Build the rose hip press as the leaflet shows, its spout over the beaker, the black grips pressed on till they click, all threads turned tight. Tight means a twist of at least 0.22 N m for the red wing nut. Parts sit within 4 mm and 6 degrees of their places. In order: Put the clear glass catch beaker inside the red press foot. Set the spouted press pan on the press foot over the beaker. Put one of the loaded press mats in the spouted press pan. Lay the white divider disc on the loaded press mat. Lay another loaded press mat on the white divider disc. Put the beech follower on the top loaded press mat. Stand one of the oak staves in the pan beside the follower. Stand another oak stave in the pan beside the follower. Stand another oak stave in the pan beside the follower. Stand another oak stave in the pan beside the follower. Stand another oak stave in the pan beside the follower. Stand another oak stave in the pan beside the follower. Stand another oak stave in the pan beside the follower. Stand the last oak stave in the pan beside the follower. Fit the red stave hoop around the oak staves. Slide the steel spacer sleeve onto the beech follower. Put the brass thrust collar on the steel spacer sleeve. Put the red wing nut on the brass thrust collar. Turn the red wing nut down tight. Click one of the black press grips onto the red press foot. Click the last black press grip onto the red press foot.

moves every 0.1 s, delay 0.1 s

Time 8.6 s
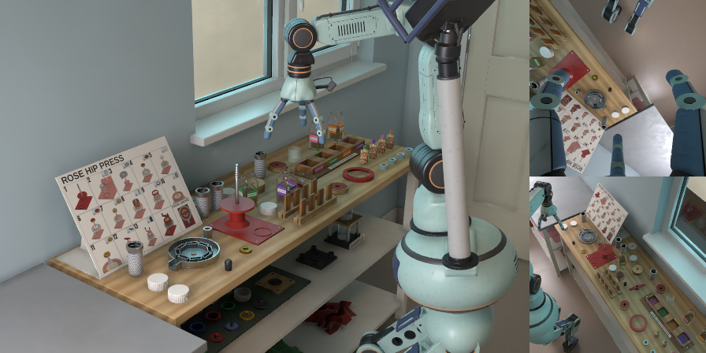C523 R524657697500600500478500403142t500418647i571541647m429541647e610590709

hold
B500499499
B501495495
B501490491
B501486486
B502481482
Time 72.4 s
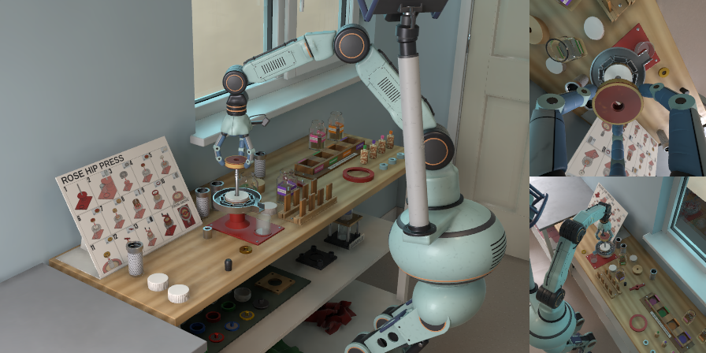C523 R482705765500600500474500404068t500459646i536521646m463521646e563612758

R500519500
R500530500
R500538500
R500541500
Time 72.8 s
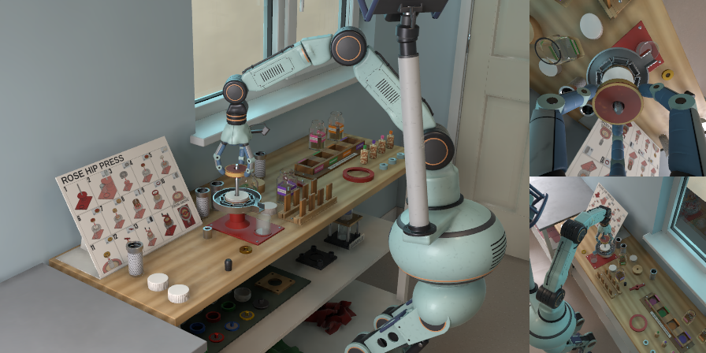C523 R482714765500600500474500404068t500459646i536521646m463521646e561615759

R500535500
R500527500
R500514500
hold
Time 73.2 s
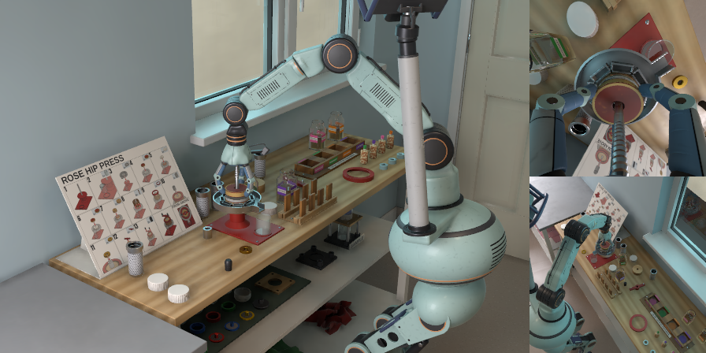C523 R482729765500600500474500404068t500459646i536521646m463521646e555620760

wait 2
Rt500507499i492495498m508495499
Rt500502500i497498500m503498500
Rt500499500i501501500m499501500
Rt500497500i503502500m497502500
Rt500495500i504502500m496502500
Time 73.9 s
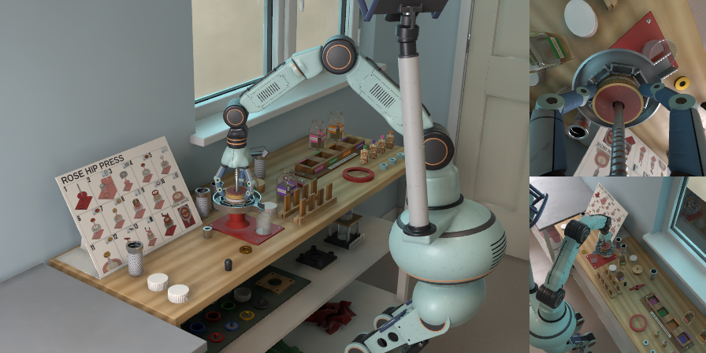C523 R482730765500600500474500404071t500458647i538522647m461522647e555620760

Rt500489500i508505500m491505500
Rt500492500i507504500m494503500
Rm497502500
Ri502501500
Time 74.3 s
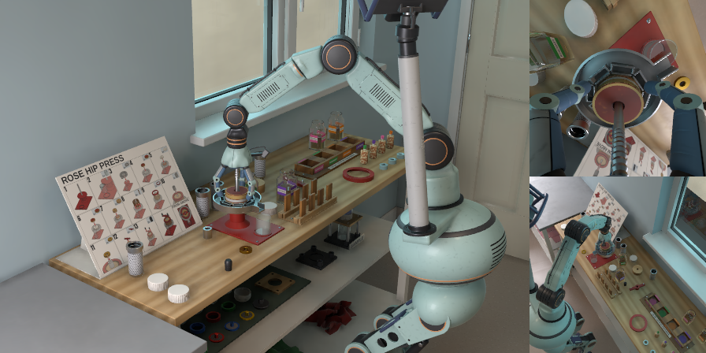C523 R482730765500600500474500404088t500448647i545526647m455526647e555620760

hold
R500498500
R500486501
R501474505500501500500
R504473521500503500500
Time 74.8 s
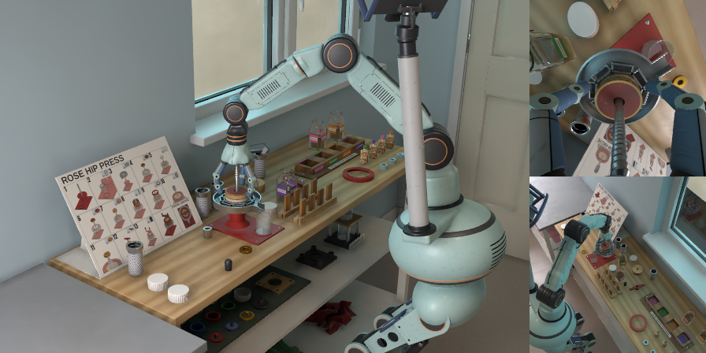C523 R482726766500600500473500404089t500448647i546526647m455526647e556619760

R507478540500504500500
R509490552500505500500
R510502557500505500500
R511509557500505500500
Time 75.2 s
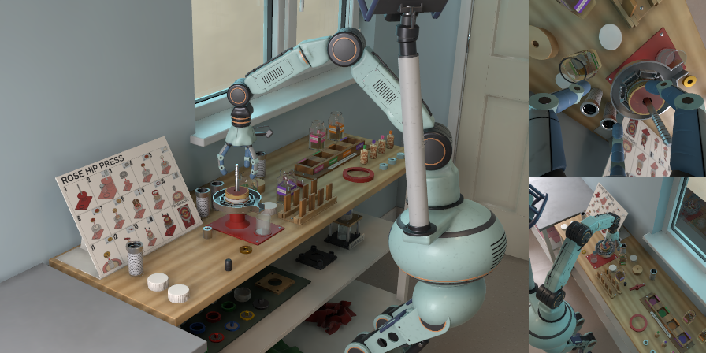C523 R485719784500600499467499406089t500448647i546526647m455526647e561616765

R511511558501506500500
R511511557501506500500
R510513557501505500500
R510517555501505500500
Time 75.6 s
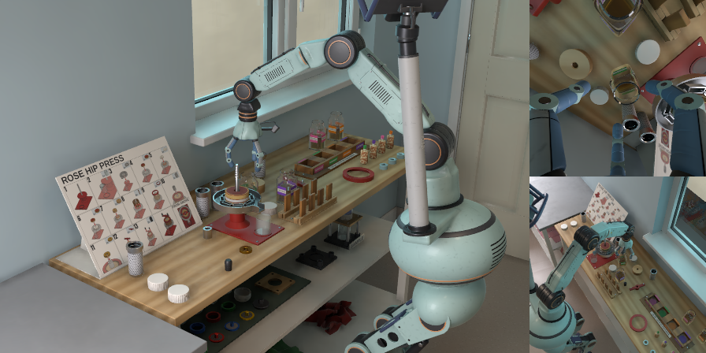C523 R490724809500600500459499409089t500448647i546526647m455526647e561621776

R510523552500505500500
R508533542500504500500
R505539531501504500500
R503536518501503500500
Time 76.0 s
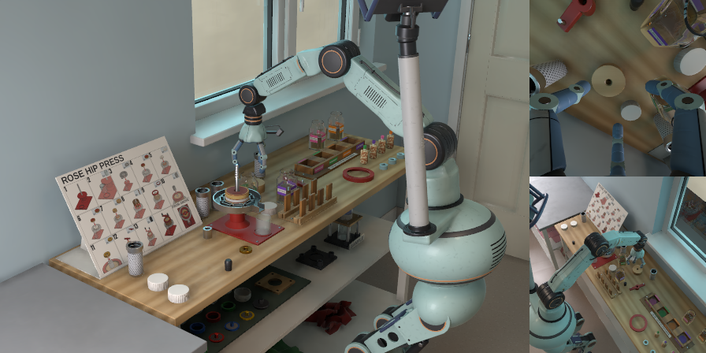C523 R493736830500600499453499412089t500448647i546526647m455526647e558630788

R501528508
R500515501
hold
hold
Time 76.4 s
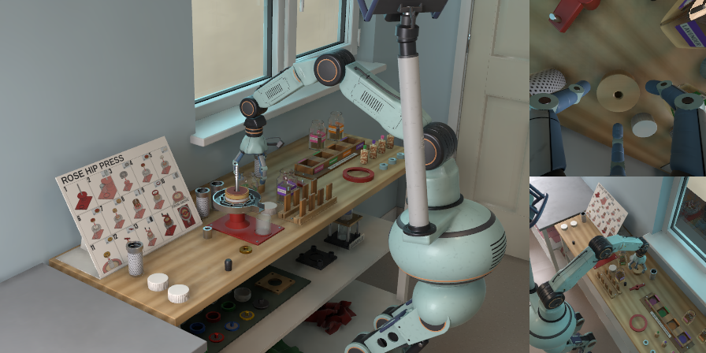C523 R494746833500600500452500413089t500448647i546526647m455526647e556638792

R500500500
R500502500
R501509500
R501517499
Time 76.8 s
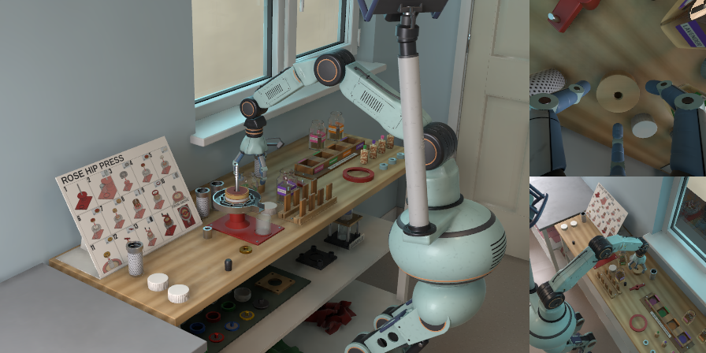C523 R494746833500600500452500412089t500448647i546526647m455526647e556638792

R500519499
R500516500
R500509500
hold
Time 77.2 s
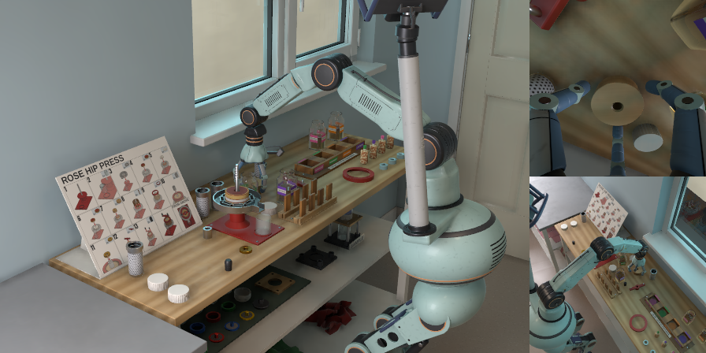C523 R494754833500600500452500412089t500448647i546526647m455526647e554642793

hold
Rt500505500i496498500m504498500
hold
Rt500505500i496498500m504497500
Rt500505500i496498500m504497500
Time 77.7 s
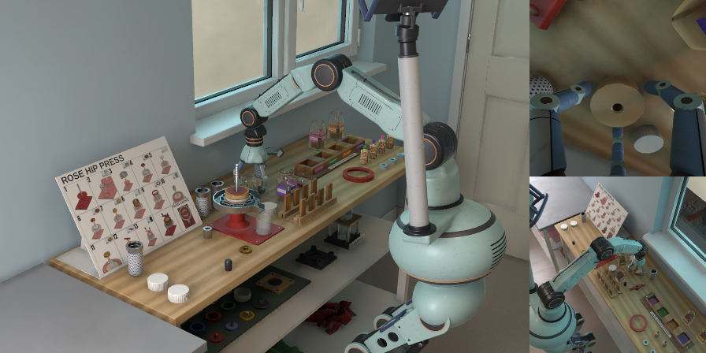C523 R494754833500600500452500412083t500451647i543525647m457525647e554642793

Rt500505500i496497500m504497500
Rt500505500i496497500m504498500
Rt500505500i496497500m505498500
Rt500501500i495498500m505498500
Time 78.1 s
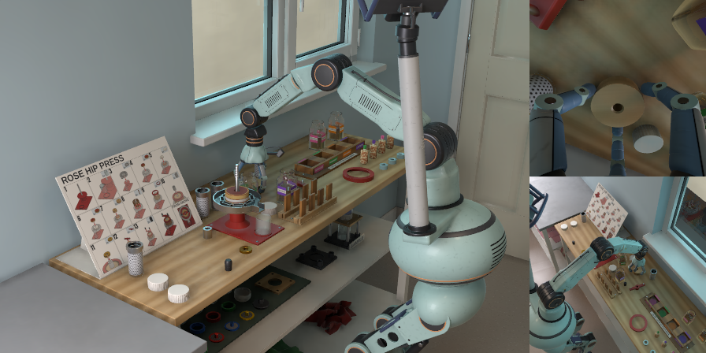C523 R494754833500600500452500412073t500457647i539522647m461522647e554642793

Rt500501500i498499500m501499500
Rt500506499i492496499m507495499
Rt500512497i486492496m514492496
Rt500515496i482490495m518490495
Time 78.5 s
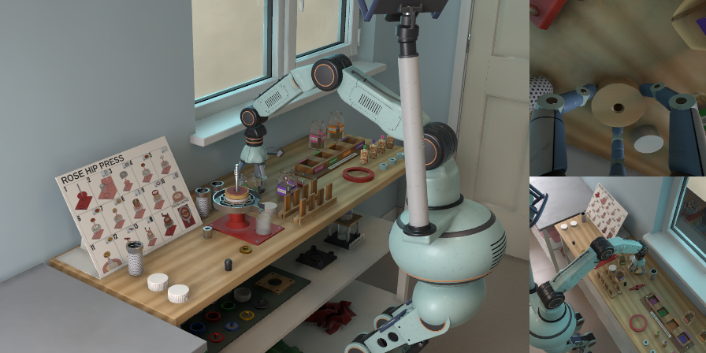C523 R494754833500600500452500412069t500458647i537521647m463521647e554642793

R500498500m517490495
R500488500
R500475499t500513497
R500461496500499500500
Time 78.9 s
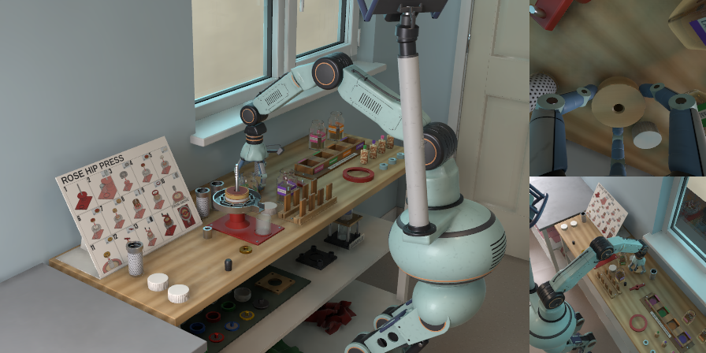C523 R494750833500600500452500412067t500459646i537521647m464521646e554641793

R499451492500498500500
R497446483500497500500
R495448474500497500500
R493454464500496499500
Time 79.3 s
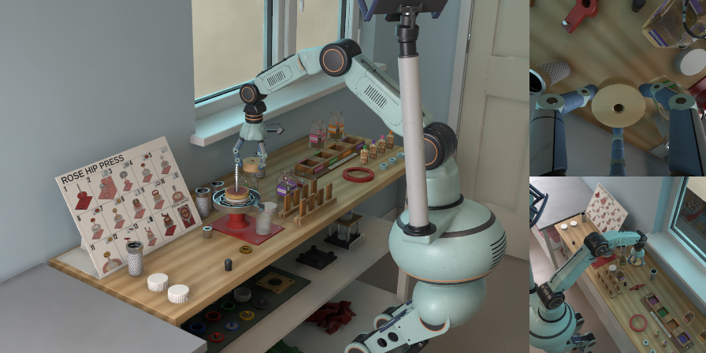C523 R493729827499600500455500411067t500459646i537521647m464521646e559629788

R491461456500495499500
R490467451499495500500
R491471448499496500500
R491473448500496500500
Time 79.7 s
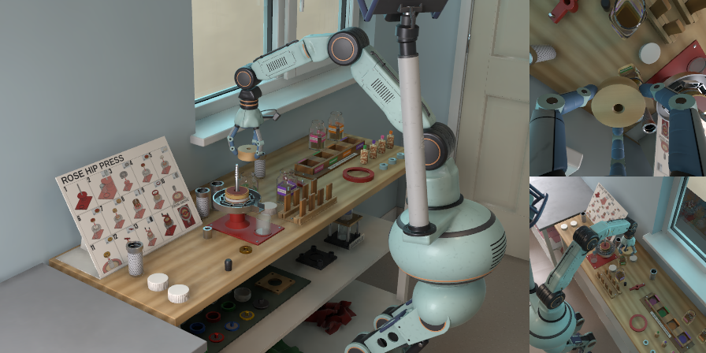C523 R489713808500600500461500408067t500459646i537521647m464521646e563618777

R490473447500495500500
R490473448499495500500
R490474448499495500500
R490481448499495499500
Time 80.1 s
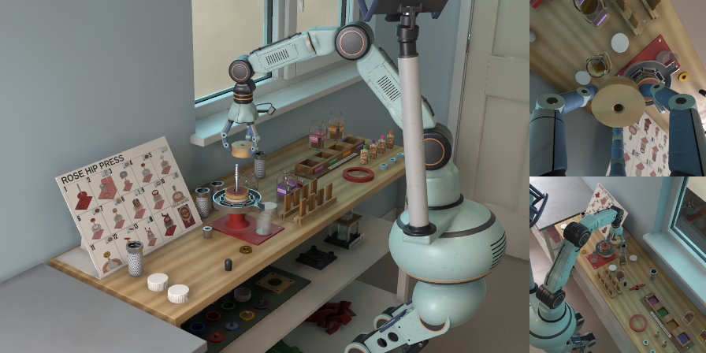C523 R486702787500600501467500406067t500459646i537521647m464521646e566612766

R490489451499496499500
R493503465500497500500
R496513481500498501500
R499511493499499500500
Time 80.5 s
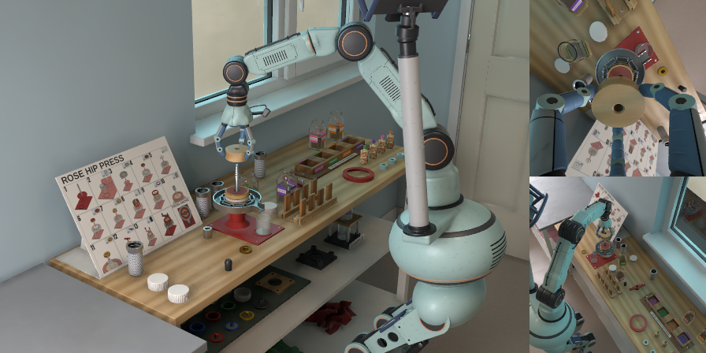C523 R482699766500600501473501404067t500459646i537521647m464521646e565611758

R500504499
hold
R500500500
hold
R499502501i484489495m516489495
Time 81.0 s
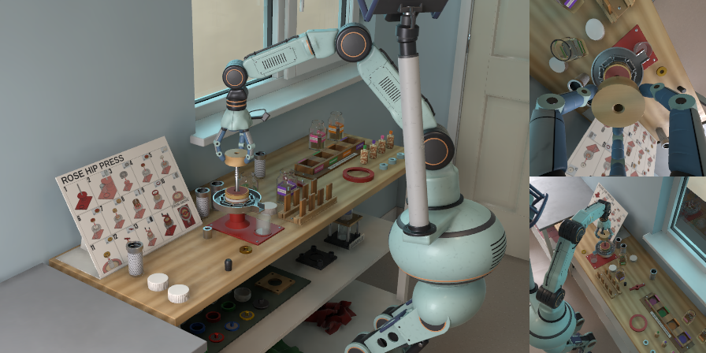C523 R482700765500600500474500404067t500459646i537521647m464521646e564611758

R499505501
R499506501
R500506501
R500507500
